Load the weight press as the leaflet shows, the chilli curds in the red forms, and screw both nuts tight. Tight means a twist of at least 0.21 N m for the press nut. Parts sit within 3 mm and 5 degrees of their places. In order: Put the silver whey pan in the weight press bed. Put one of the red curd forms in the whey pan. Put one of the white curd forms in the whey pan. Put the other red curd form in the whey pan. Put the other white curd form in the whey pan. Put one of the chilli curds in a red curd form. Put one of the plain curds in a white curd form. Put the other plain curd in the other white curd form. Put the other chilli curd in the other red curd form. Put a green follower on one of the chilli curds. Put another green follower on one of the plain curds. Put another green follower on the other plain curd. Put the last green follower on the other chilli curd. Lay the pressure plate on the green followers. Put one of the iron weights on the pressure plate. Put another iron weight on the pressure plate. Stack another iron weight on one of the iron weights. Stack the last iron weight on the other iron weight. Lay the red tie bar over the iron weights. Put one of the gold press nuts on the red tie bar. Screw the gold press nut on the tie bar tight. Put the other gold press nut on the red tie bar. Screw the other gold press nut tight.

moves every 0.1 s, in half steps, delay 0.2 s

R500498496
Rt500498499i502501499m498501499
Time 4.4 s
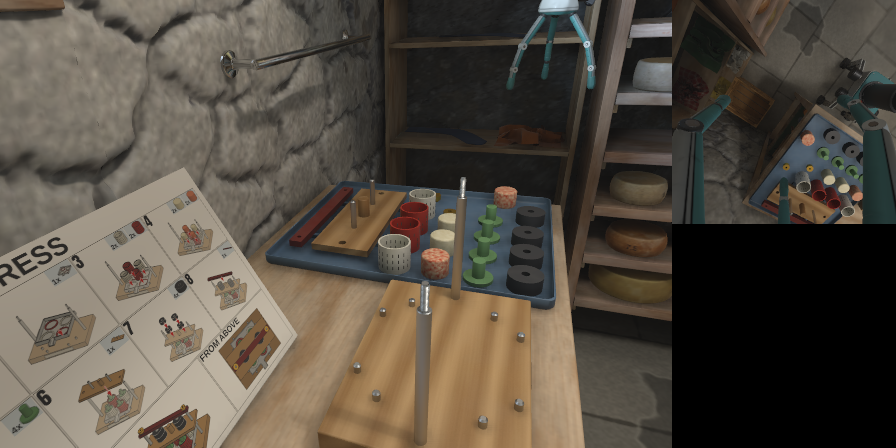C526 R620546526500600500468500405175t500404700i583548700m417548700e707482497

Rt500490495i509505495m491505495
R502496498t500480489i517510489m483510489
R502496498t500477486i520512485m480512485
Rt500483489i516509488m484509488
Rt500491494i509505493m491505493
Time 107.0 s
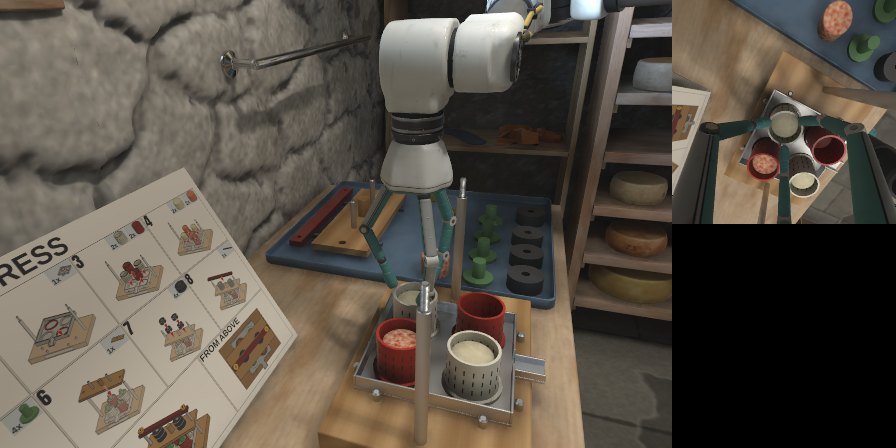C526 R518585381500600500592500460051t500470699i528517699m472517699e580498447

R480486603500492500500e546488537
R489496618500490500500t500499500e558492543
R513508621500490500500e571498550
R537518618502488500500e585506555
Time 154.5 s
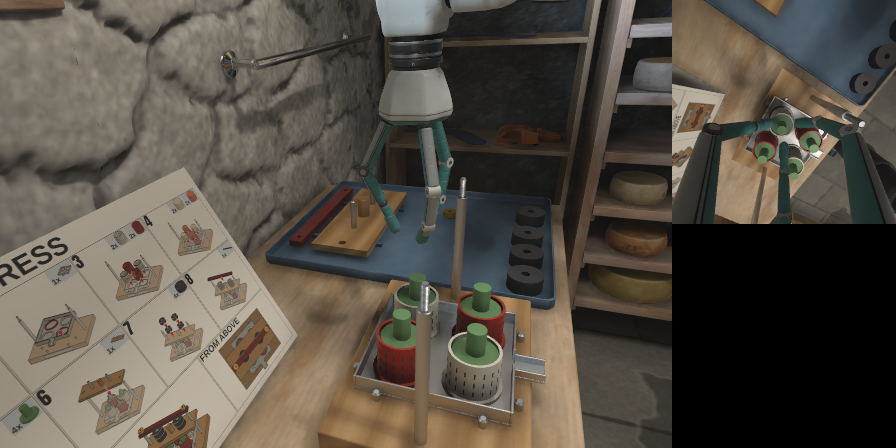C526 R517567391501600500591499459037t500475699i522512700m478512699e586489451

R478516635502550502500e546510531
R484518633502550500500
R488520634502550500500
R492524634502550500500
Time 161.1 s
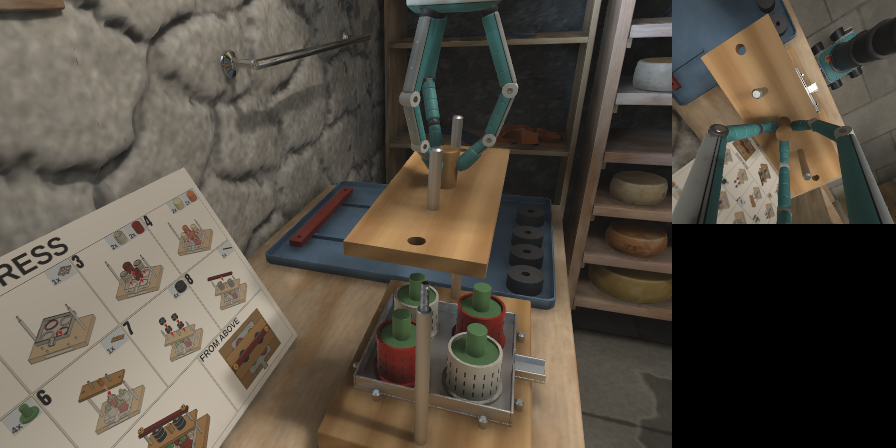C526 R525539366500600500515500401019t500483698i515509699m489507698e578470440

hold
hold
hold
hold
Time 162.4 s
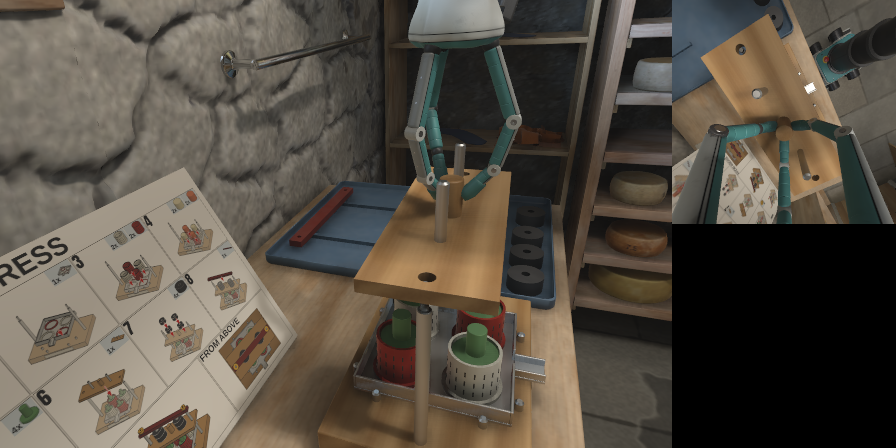C526 R525547365502600499517499402019t500483698i515509699m489507698e576475440

hold
hold
R502496496
hold
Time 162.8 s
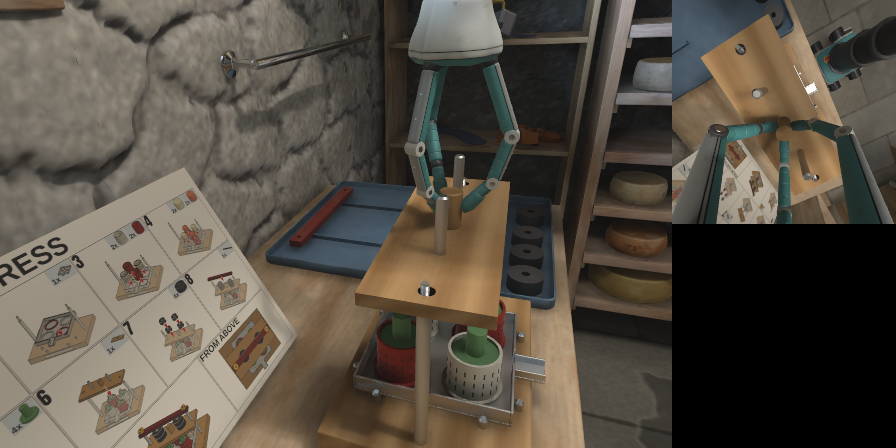C526 R525549365502600499517499401019t500483698i515509699m489507698e576476440

hold
R500496498
R500496500
hold
Ri459472475m538479479
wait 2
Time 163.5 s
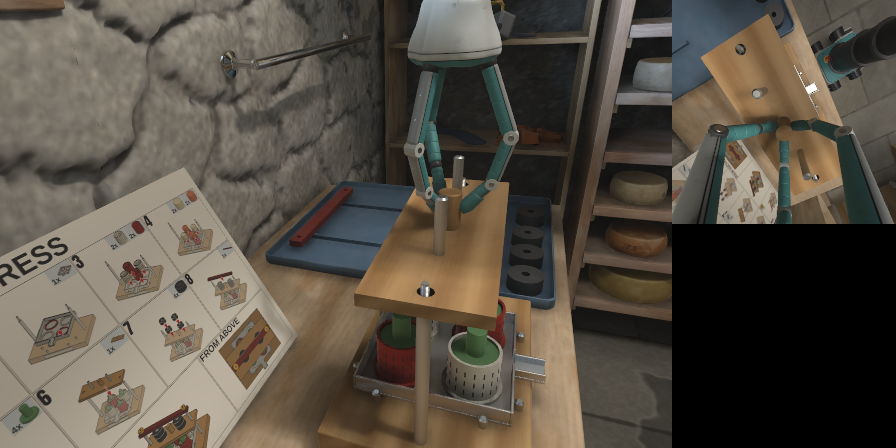C526 R525549365502600499517499402019t500483698i515509699m489507698e576476440

R502496496
R502500496
R502512496
R502528496
R502544496
R502554498e500526506
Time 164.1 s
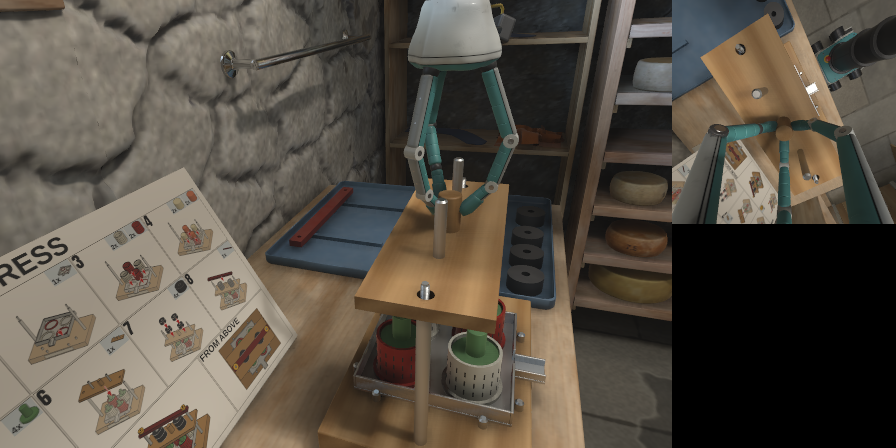C526 R525552365502600499517499401019t500483698i515509699m489507698e576477440

R502560498
R502562498
R502560496
R502556496
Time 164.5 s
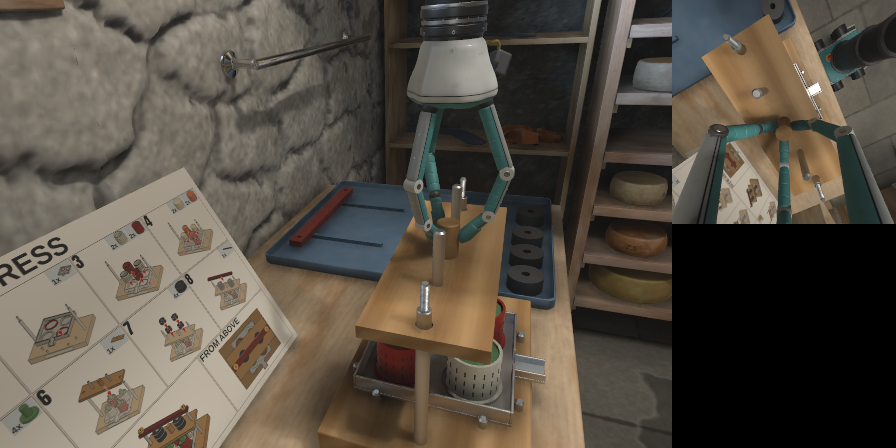C526 R525561365502600499517499401019t500483698i515509699m489507698e575482441

R502546496
R502534498
R502520498
hold
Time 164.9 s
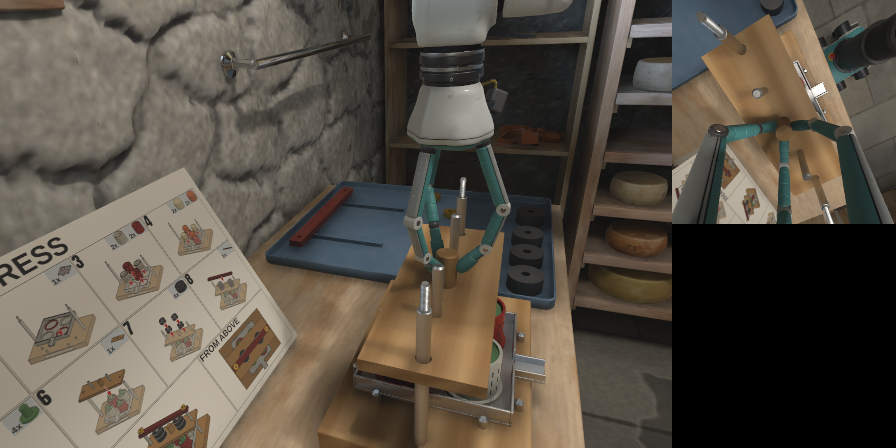C526 R525570365502600499517499402019t500483698i515509699m489507698e575487441

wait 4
Rt500516494i478485490m520489491
Rt500499500i500500501m500500501
R500494496i501500500m499500500
R500492498t500499500i501501500m499501500
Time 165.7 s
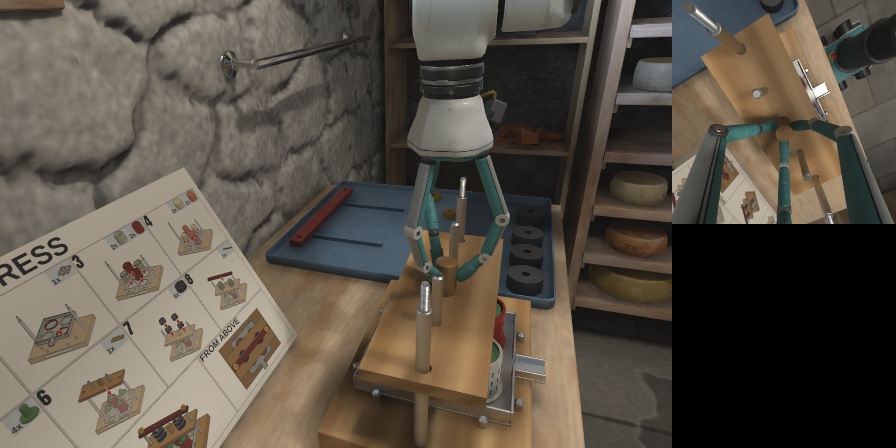C526 R525571365502600499517499401020t500482698i515509699m488507699e575488441

R500480498t500499500i501501499m499501499
R504466498t500498500i501501500m498501500
R520448501500490500500t500495500i504502499m493504500
R540438508500480500500i504502500m493504501e531462524
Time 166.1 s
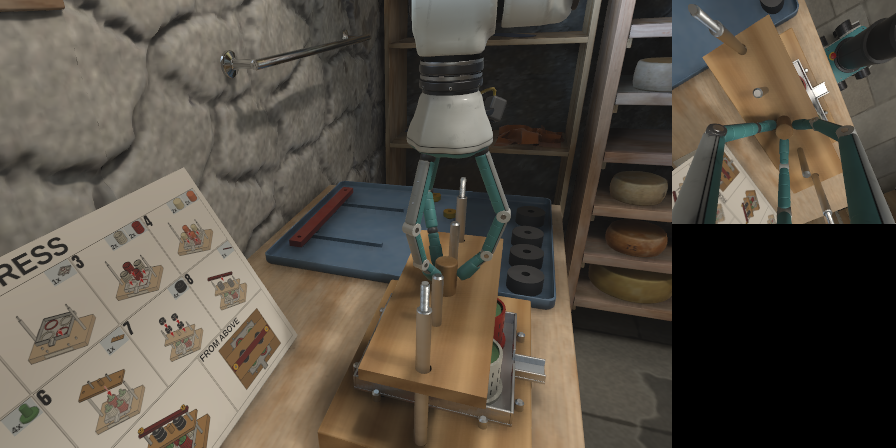C526 R525569365501600499517499401025t500480699i518511700m486508699e575487441

R563442514500470502500t500498501i503501500
R581454519500466500500m497501500
R579470517500470500500t500500501
R563480514500478500500
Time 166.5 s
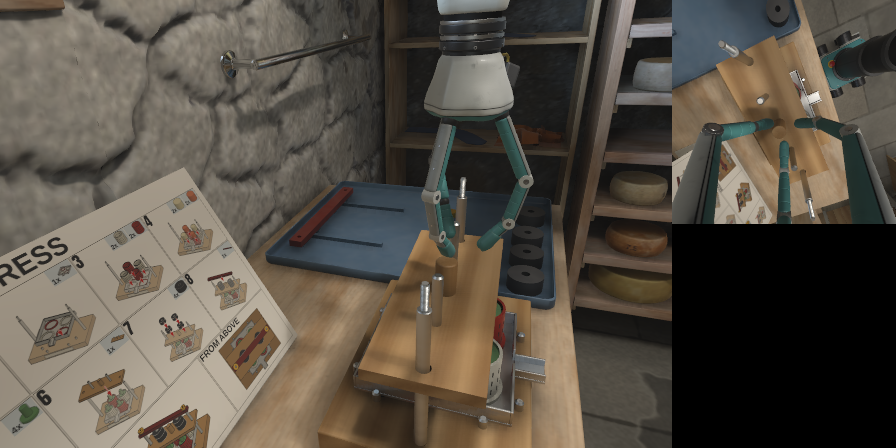C526 R532561367501600499530499405036t500476699i521512699m479512700e580481445

R538488508
R520494501
R508498498502498498500
hold
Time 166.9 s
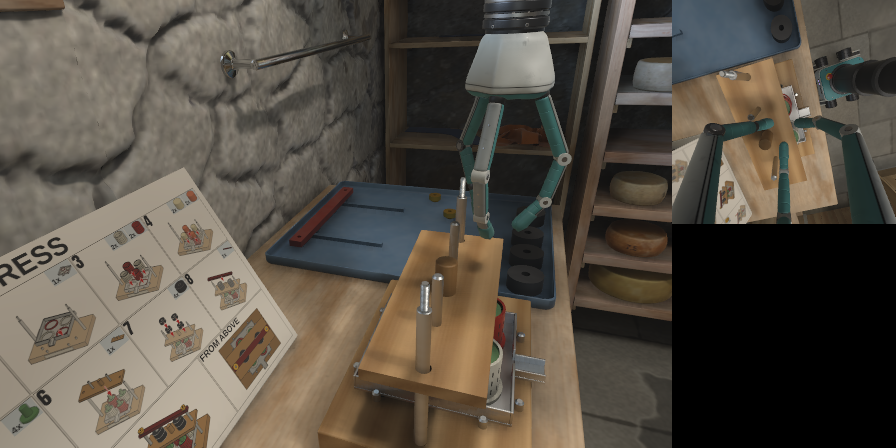C526 R540558370500600499539499408037t500475700i521512699m478512699e585481449

hold
hold
B498497500
B493488500
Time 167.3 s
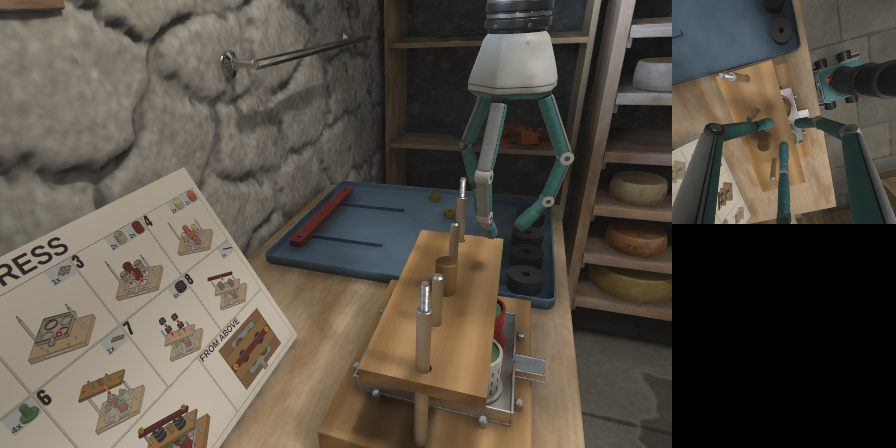C526 R541558369501600500539499408037t500475700i521512699m478512699e585480449

B486475500
B479463501
B474453501
B470447501
